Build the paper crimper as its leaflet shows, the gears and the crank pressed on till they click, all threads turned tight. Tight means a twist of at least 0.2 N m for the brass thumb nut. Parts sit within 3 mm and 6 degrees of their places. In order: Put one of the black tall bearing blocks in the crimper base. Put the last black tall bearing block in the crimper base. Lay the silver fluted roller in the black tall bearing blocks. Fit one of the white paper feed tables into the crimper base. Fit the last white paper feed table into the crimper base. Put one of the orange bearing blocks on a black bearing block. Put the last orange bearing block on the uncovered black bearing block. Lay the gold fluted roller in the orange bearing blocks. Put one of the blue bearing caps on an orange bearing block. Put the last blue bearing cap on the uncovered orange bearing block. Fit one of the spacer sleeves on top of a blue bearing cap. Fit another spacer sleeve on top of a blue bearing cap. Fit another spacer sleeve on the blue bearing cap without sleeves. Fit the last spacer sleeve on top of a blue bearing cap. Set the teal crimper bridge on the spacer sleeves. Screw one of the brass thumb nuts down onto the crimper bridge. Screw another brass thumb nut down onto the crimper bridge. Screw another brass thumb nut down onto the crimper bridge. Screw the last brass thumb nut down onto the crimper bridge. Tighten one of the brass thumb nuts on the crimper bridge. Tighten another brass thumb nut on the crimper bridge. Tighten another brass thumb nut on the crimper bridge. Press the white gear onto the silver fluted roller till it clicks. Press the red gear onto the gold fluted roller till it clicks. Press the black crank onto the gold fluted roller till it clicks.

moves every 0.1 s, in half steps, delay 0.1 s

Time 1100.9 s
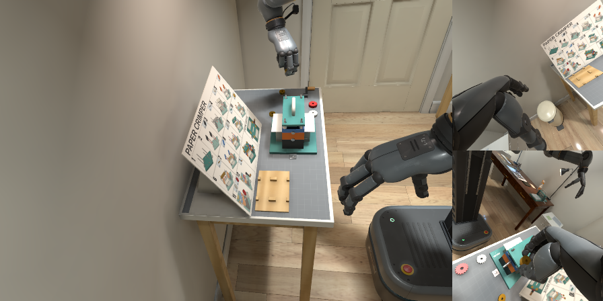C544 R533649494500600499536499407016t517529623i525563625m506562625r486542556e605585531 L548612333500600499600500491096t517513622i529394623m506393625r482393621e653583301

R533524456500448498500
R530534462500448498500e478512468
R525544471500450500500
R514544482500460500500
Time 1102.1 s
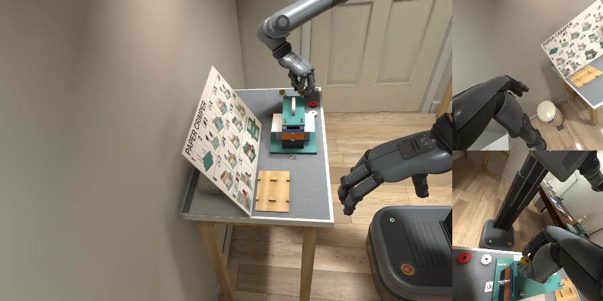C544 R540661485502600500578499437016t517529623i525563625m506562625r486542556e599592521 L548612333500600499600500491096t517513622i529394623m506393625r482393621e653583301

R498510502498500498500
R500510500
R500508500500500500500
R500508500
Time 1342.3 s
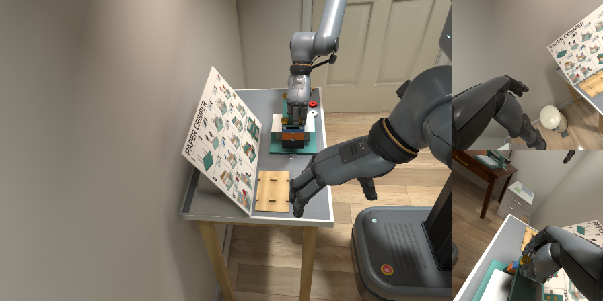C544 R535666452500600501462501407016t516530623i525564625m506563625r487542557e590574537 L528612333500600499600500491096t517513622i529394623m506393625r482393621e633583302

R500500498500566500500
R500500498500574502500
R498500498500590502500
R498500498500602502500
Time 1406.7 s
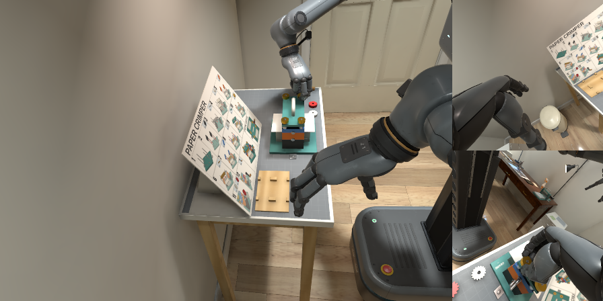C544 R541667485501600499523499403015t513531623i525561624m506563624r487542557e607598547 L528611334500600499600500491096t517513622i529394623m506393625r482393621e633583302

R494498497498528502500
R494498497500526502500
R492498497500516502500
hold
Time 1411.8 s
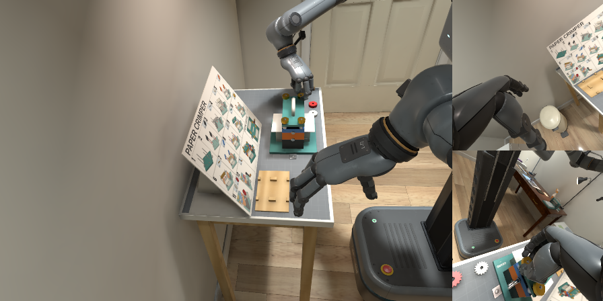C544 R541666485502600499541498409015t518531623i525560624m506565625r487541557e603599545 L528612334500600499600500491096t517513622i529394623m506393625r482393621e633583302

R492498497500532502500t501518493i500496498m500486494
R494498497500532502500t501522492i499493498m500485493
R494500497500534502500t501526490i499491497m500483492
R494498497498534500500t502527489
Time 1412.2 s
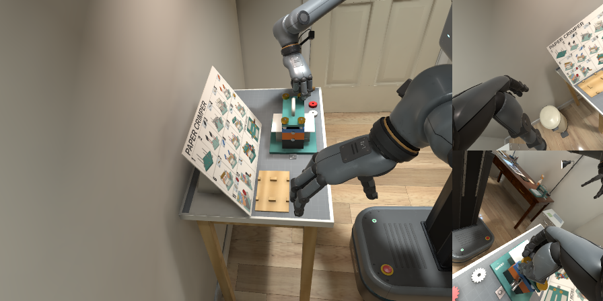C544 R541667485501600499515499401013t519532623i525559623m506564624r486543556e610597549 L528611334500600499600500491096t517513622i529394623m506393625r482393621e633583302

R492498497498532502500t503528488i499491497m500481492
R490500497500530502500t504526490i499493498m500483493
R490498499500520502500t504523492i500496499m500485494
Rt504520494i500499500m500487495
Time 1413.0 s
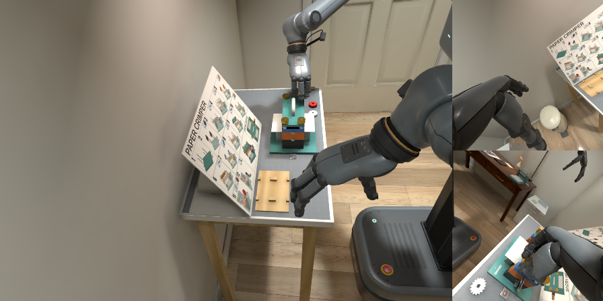C544 R542666485501600498493498400012t519533623i525558624m506565625r486543556e614595551 L529611333500600499600500491096t517513622i529394623m506393625r482393621e633583302

Rt500501500m500500499
Rt499500500m500501500
Rt499500500i500501500m500502500
R492500501t499499499i500501500m500503500
Rt499495500i501506501m500506500r500499502
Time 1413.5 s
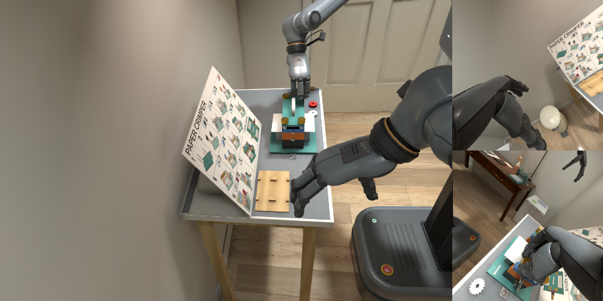C544 R541666485500600498492498400016t520530623i525560623m506566625r486543556e614595551 L528612333500600499600500491096t517513622i529394623m506393625r482393621e633583302

Rt497491500i501510501r500499505
Rt496491500i501512501m500503500r500499505
Rt497495500i501507501r500499505
Rt499499500i500502500r500499505 L500500502
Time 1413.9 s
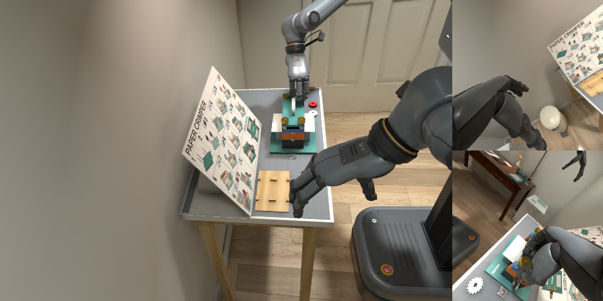C544 R540666485500600498492498400031t518522623i526570624m506572625r487542560e614595551 L528612333500600499600500491096t517513622i529394623m506393625r482393621e633583302

Rt500501500r500499505
R500500502500494500500e494494499
R500498502502458500500
R502496502502416500500
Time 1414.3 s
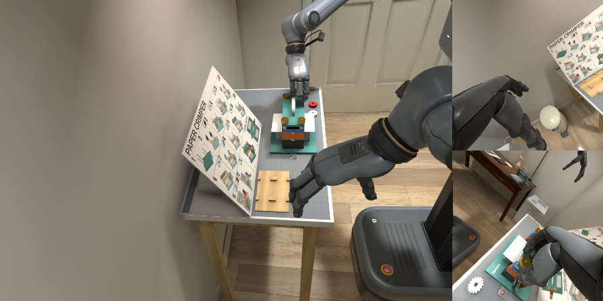C544 R540666485500600498494498400034t517521623i526572624m506572625r487541566e613595551 L528612334500600499600500491096t517513622i529394623m506393625r482393621e633583302

R500498498500396500500 L500500498
R498500500500392498500e421516442
R500502500502392498500
R498502500502400500500
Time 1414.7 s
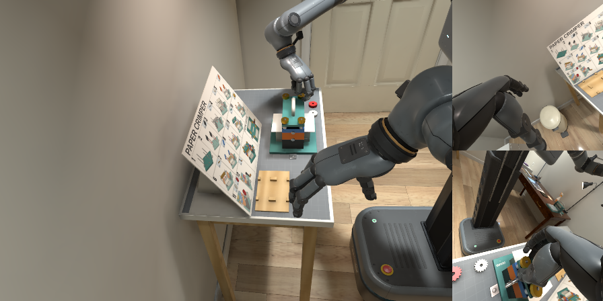C544 R541666485501600499566498425033t517522623i526572624m506572625r487541566e595600539 L528612333500600499600500491096t517513622i529394623m506393625r482393621e633583302

R500502500502438500500
R500500500502476500500
hold
hold
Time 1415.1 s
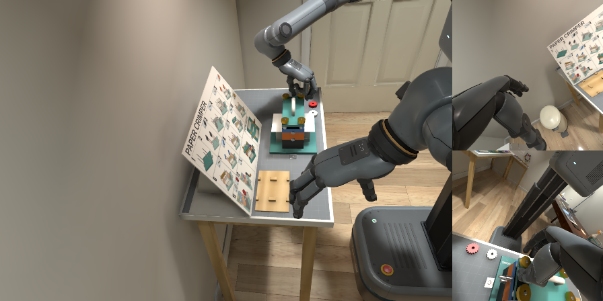C544 R540666485501600500589499455033t517522623i526572624m506572625r487541566e591601534 L528612333500600499600500491096t517513622i529394623m506393625r482393621e633583302

hold
hold
Rt500505500i500496500m500494499
Rt500509500
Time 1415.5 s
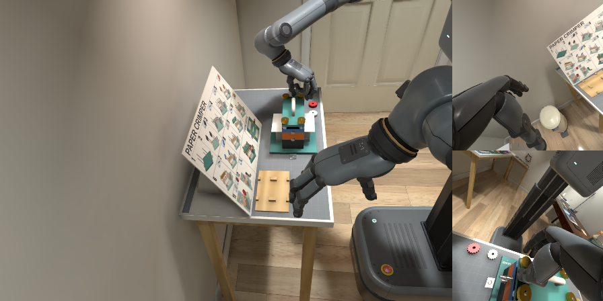C544 R540666485501600500589499455033t517522623i526572624m506572625r487541566e591601534 L528612333500600499600500491096t517513622i529394623m506393625r482393621e633583302

Rt500504500i500496500m500494500
Rt500503500i500496500m500495500
Rt500498500i500496500
R500500500500502500500i500496500
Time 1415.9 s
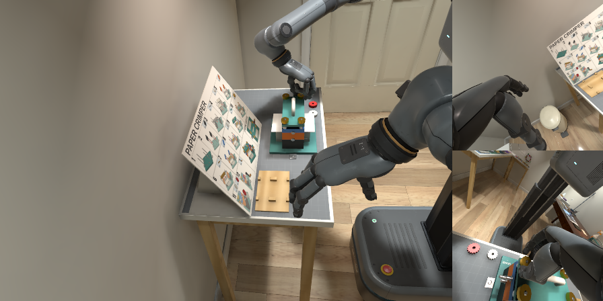C544 R540666485501600500589499455022t517527623i525567624m506565625r487541566e591601534 L528612334500600499600500491096t517513622i529394623m506393625r482393621e633583302

R500500500500514500500t501511497i500496499m500495498r500500499
R500500500500526500500t502521494i499493498m500491496r500500497
R500500500500530500500m500491496
R502498500498532500500t503522492i499492497m500489495r500500497
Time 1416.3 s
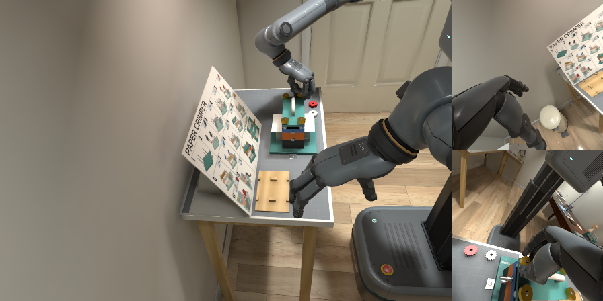C544 R540667485501600500585499447017t517529623i525563624m506563624r487541565e592601535 L528612333500600499600500491096t517513622i529394623m506393625r482393621e633583302

R502498498498532500500t504525491i499489496m500487494r500500497
R502498498500532500500t505528489i499488496m500486494e518492518
R502498498500532500500t507531487i499488495m500484492r500500497
R500498498500532500500t508532486r500500497
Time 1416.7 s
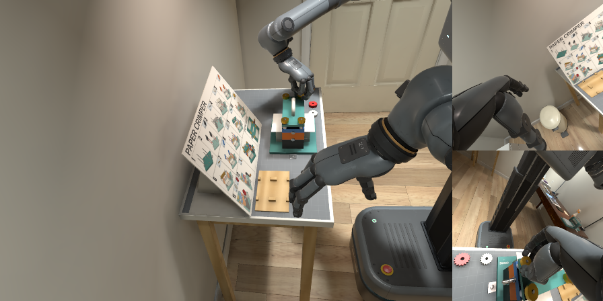C544 R540667485501600499570499428015t514530623i525561623m506563624r487541562e596600539 L528612334500600499600500491096t517513622i529394623m506393625r482393621e633583302

R500498496498532500500t509530487i499490496
R500498496498532500500t510526490i499492498m500486494r500501497
R500498496500532500500t511523492i499493498m500487495
R498498496500534500500t511521493i500494498m500488495
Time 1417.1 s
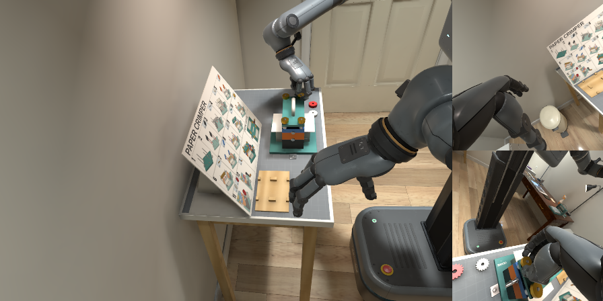C544 R541667485501600499549498413015t513530622i525561623m506564624r487541558e602599543 L528612334500600499600500491096t517513622i529394623m506393625r482393621e633583302

R498498496500534502500t507518494i500497499m500490496r500501499
R496498496500532502500t505516495i500498499
R498500498500532500500t505515495m500491496e520486516
R500500498498534500500t505516495i500495498
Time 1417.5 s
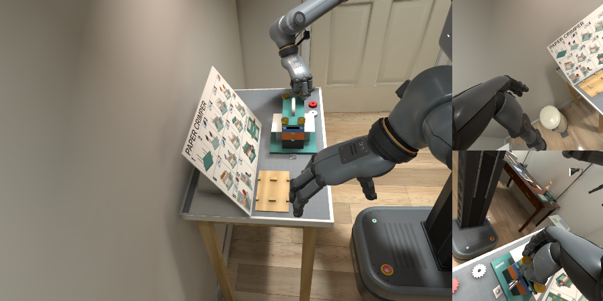C544 R540667485501600499527499404016t517530623i525563624m506563624r486542557e606598547 L528612334500600499600500491096t517513622i529394623m506393625r482393621e633583302

R500498498498534500500t506521493i499493498m500489495
R500498498500532500500t506528489i499489496m500486493
R498498498500532502500t505531487i499489496m500484492
R498498498500530502500t504530487
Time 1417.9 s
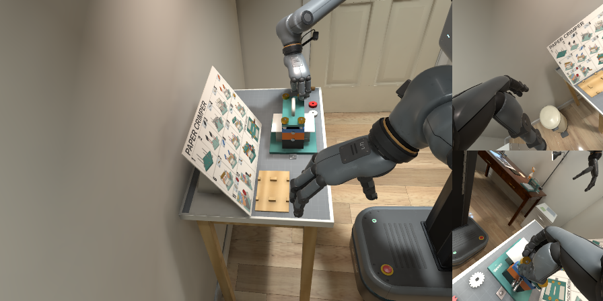C544 R541667485501600498506498400015t519530623i525561623m506563624r486543556e610596549 L528612334500600499600500491096t517513622i529394623m506393625r482393621e633583302

R496498498500520502500
Rt505529488i499490497
Rt506527489i499491497m500485493
R496498498500500500500t506525491i499493498m500487494
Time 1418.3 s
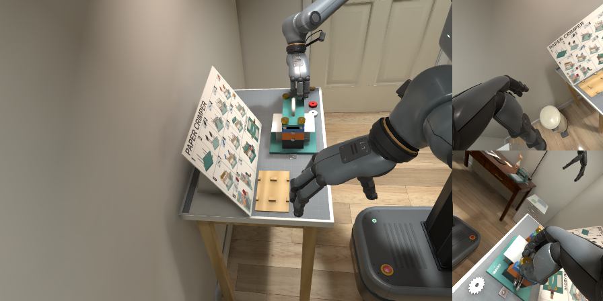C544 R541667485500600499492499400015t516530623i525561623m506563624r486543556e614595551 L528612334500600499600500491096t517513622i529394623m506393625r482393621e633583302

Rt506522492i499494498m500488495
Rt504516495i500496499m500491497
Rt501506499i500498500m500497499
Rt499500500i500500499m500501500
Rt500499500i500501500
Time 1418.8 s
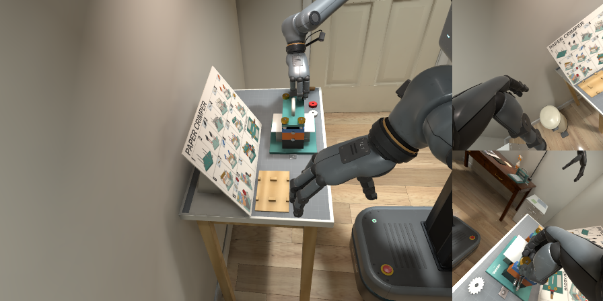C544 R541666485500600498492498400018t517528623i525562624m506563624r486543556e614595551 L528612334500600499600500491096t517513622i529394623m506393625r482393621e633583302

Rt500499500i500502500m500502500
Rt500499499i500502500m500503500
Rt500495499i501506500m500506500r500499502
Rt500489500i501512501m500510500r500499505
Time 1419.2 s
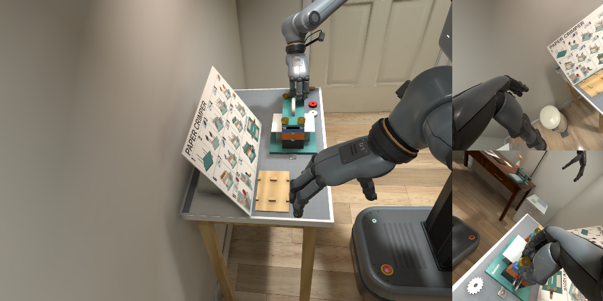C544 R540666485500600498492498400022t517526623i525564623m506566624r486543556e613595551 L528612333500600499600500491096t517513622i529394623m506393625r482393621e633583302

Ri501510501m500509500r500499505
Rt500494501r500499505
Rt500499500i500502500r500499505
Rt500501500i500501500r500499505
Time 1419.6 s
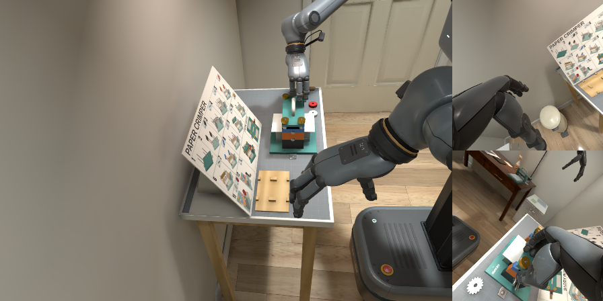C544 R540666485500600499492498400042t517516623i526575624m506575624r487541562e613595551 L528612333500600499600500491096t517513622i529394623m506393625r482393621e633583302

R500496500i500501500
R500476502500504500500
R503452508500510500500
R511438529500528502500
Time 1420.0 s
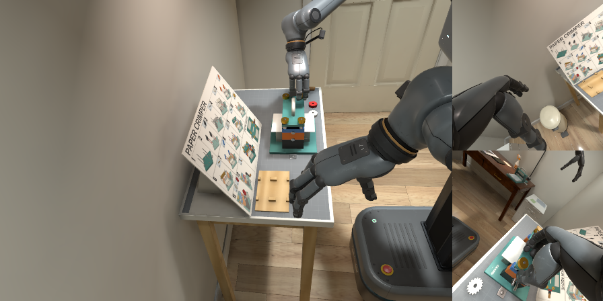C544 R540663485500600499490499401041t517517623i526576624m506576624r487540567e614594552 L528612333500600499600500491096t517513622i529394623m506393625r482393621e633583302

R522440552500546504500
R534468573500554504500
R539504580500556502500
R537542564502556502500
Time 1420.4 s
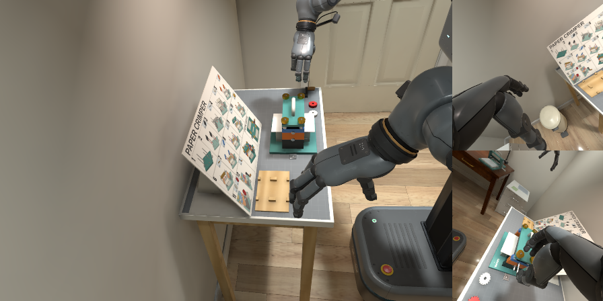C544 R547654499497600500453498412041t517518623i526576624m506576624r487540567e633577557 L528612334500600499600500491096t517513622i529394623m506393625r482393621e633583302

R531568543502554502500
R522572516502546502500
R516566496500538502500
R515562486500534502500
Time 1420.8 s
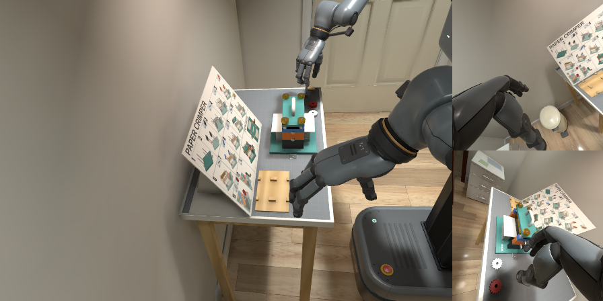C544 R552667505496600503427499431041t517518623i526576624m506576624r487540567e639575558 L528612333500600499600500491096t517513622i529394623m506393625r482393621e633583302

R512568483502536502500e526600501 Le502500500
R509580475502546504500e539646490
R507582473502552504500
R503568473502544504500
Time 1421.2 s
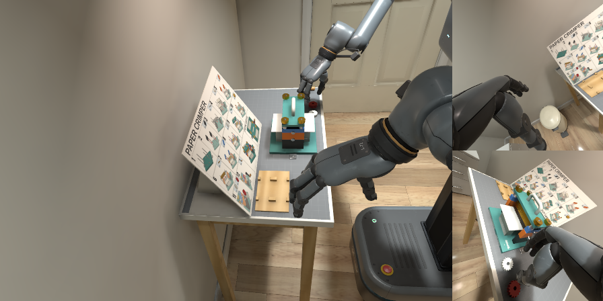C544 R555683500497600505410499456041t517518623i526576624m506576624r487540567e644595557 L528612333500600499600500491096t517513622i529394623m506393625r482393621e633583302

R502546480502530502500
R499522488502516502500
R498506496
hold
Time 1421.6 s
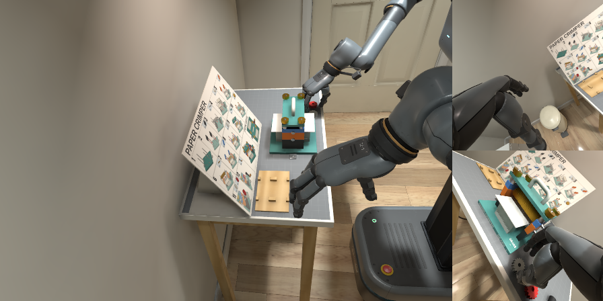C544 R555691497496600507404498474041t517518623i526576624m506576624r487540567e649615551 L528612333500600499600500491096t517513622i529394623m506393625r482393621e633583302

hold
hold
R502516500
R500530500
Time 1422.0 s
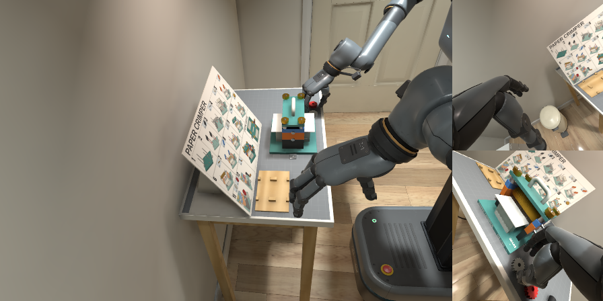C544 R555691497496600507404498474041t517518623i526576624m506576624r487540567e649615551 L528612333500600499600500491096t517513622i529394623m506393625r482393621e633583302

R500534500
R500528500
R502516500
hold
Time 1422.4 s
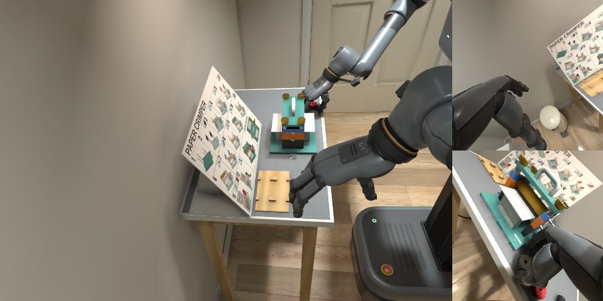C544 R555698497496600507404498474041t517518623i526576624m506576624r487540567e649619549 L528612333500600499600500491096t517513622i529394623m506393625r482393621e633583302

R500500500
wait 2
L500500504502500500500
L500500514508498501500e504498500
L499500526518494500500e504496500
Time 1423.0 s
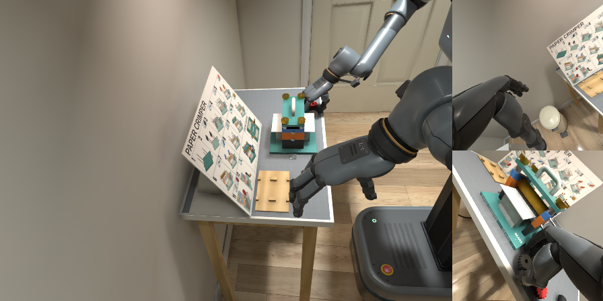C544 R555698497496600507404498474041t517518623i526576624m506576624r487540567e649620549 L528612334500600501600500491096t517513622i529394623m506393625r482393621e633583302

L498498540526492499500e500496500
L498496553536488500500e502502500
L497492565546484497500e502500500
L500488572556480494500e504502500
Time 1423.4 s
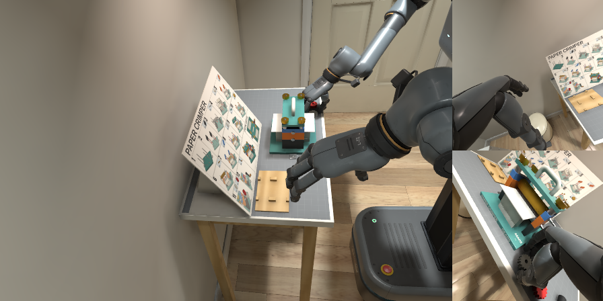C544 R555698497496600507404498474041t517518623i526576624m506576624r487540567e649619549 L528611345499597523600501499096t517513622i529394623m506393625r482393621e633583302

L499482577565476491500e506500499
L497474577575472486500e506498499
L494464573582466479500e504502500
L489458566589460472500e506502499
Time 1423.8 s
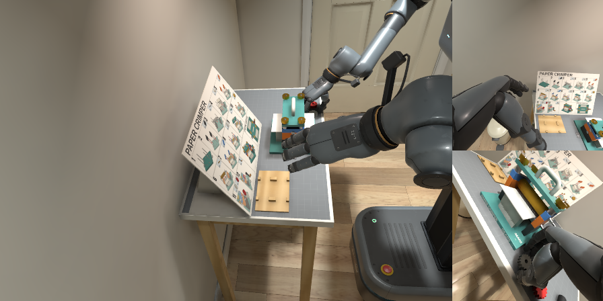C544 R555698497496600507404498474041t517518623i526576624m506576624r487540567e649620549 L527606363498574567598488516096t517513622i529394623m506393625r482393621e634582302

L482454552597454465500e506504499
L474454533602448456500e506504499
L465458512607444448500e506502499
Re500500502 L457472491610442439500e502500500
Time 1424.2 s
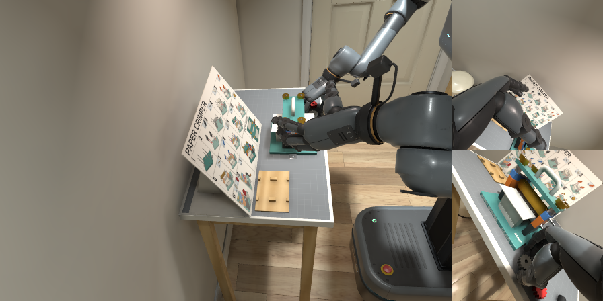C544 R555698497496600507404498474041t517518623i526576624m506576624r487540567e649619549 L522594374480514597580445524096t517513622i529394623m506393625r482393621e634582302

L451488477609442435500e498498500
L449502474609442433500
L451518473607444430500
L457534477603446430500
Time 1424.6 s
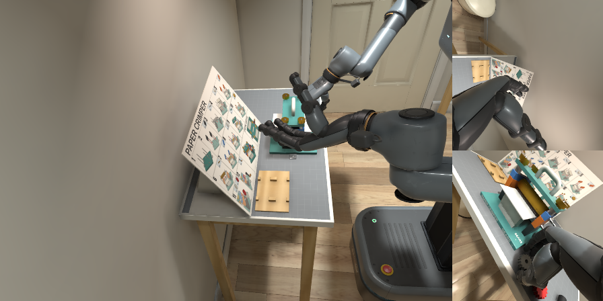C544 R555698497496600507404498474041t517518623i526576624m506576624r487540567e649620549 L509590368434463566538409487096t517513622i529394623m506393625r482393621e634582302

L466548480599446431500
L475560479599444429500
L484566468599438431500e482506502
L494558450600428438500e494522501
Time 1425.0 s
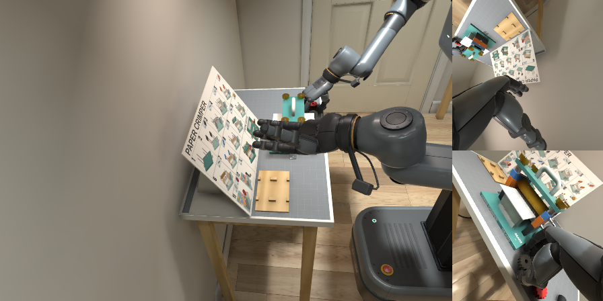C544 R555698497496600507404498474041t517518623i526576624m506576624r487540567e649619549 L501602361402480506511429431096t517513622i529394623m506393625r482393621e629582302

L506538429593420449500e504538500
L518520411580422461500e520556502
L535520401571424466500e533568504
L554538393570426464500e545570509
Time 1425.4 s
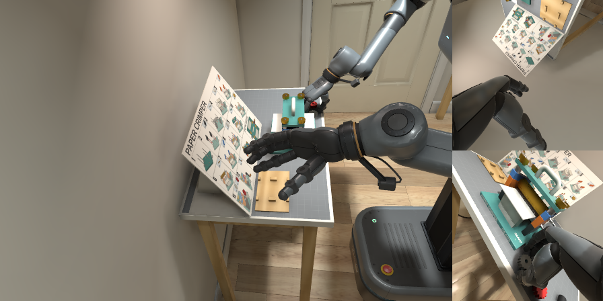C544 R555698497496600507404498474041t517517623i526576624m506576624r487540567e649620549 L504611343416528453541476412096t517513622i529394623m506393625r482393621e630591302

L569570396574430458500e550566513
L573588413573438456500e548548513
L571594438568448458500e546532511
L565588454560456463500e541520509
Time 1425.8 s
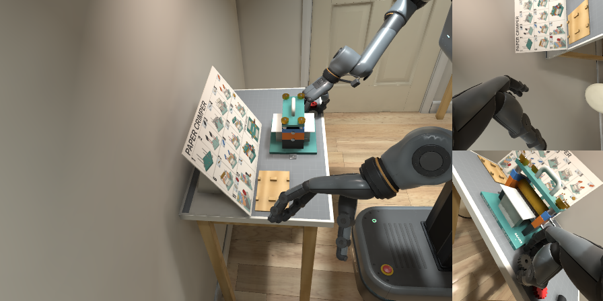C544 R555698497496600507404498473041t517517623i526576624m506576624r487540567e649619549 L522631322463581454579502439096t517513622i529394623m506393625r482393621e643605305

R500500500 L561576469555462470500e537512508
L556562478549466474500e533510508
L549550484542472477500e527506507
L541538487534476480500e523502505
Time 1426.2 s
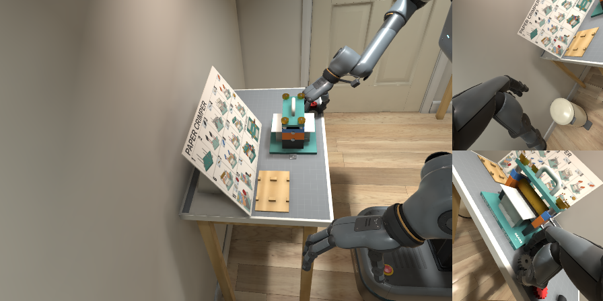C544 R555698497496600507404498474041t517517623i526576624m506576624r487540567e649620549 L534645318487597480591504460096t517513622i529394623m506393625r482393621e649608307

L533530492528480485500e519500504
L526520495521486490500
L516512496513490492500
L508506499508494495500
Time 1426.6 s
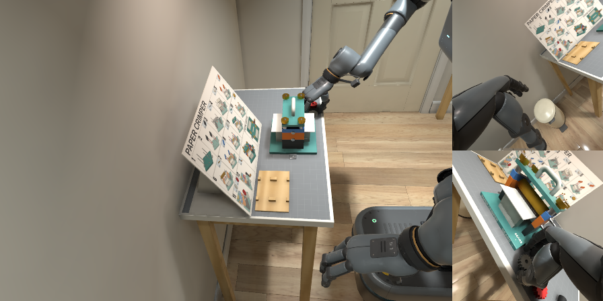C544 R555698497496600507404498474041t517517623i526576624m506576624r487540567e649620549 L541651317499600499596501473096t517513622i529394623m506393625r482393621e653608308

hold
hold
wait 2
Lr501516502
Lr504543493
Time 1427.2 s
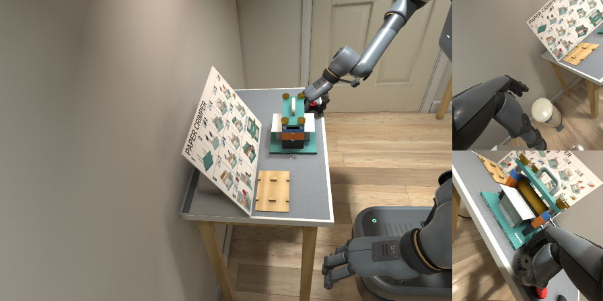C544 R555698497496600507404498474041t517517623i526576624m506576624r487540567e649620549 L541651317500600500597500474096t517513622i529394623m506393625r482393621e653608308

Lr505562466
Lr503549448
Lr501525457
hold
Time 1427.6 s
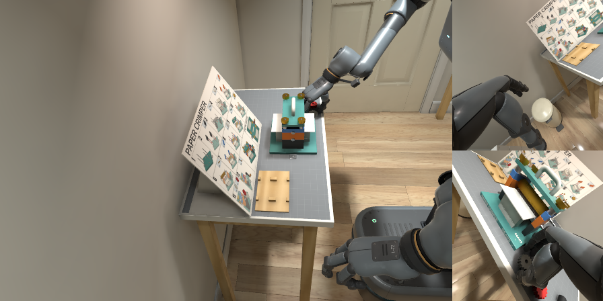C544 R555698497496600507404498474041t517517623i526576624m506576624r487540567e649620549 L541651317500600500597500474096t517513622i529394623m506393625r487455592e653608308

Lr500501493
Rt500501500i500499500m500499500 Lt500499501i500501501m500502500r500500495
Rt500505500i500496500m500496500 Lt500495501i500504501m500505500r500499496
hold
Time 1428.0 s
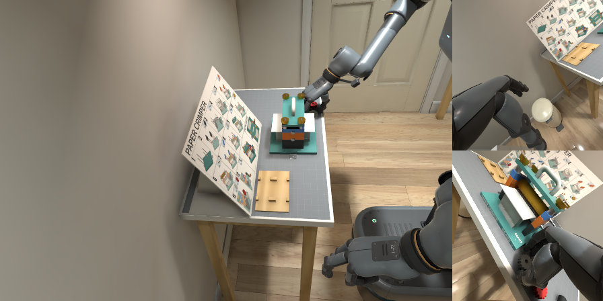C544 R555698497496600507404498474041t517518623i526576624m506576624r487540567e649620549 L541651317500600500597500474096t517513622i529394624m506393625r487460569e653608308

Ri500496500m500495500 Lt500497501i499507501m500505500
Rt500504500i500496500m500496500 Lt500493501i499506500m500505500
Ri500496500m500496500 Lt500493501i500505500m500505500
Rt500503500i500496500m500496500 Li500504500m500505500
